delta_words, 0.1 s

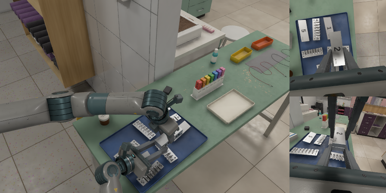R 73 825 540, 72 31 62, 65 1 -76, 40. L 99 787 561, 23 95 20, 65 0 -76, 40. Camera 921, 1 71 70, 100 -1 0

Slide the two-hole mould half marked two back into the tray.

R left 1 down 7 near 1 tipnear 1 tipleft 1 close 10 L up 10 tipaway 0 close 10
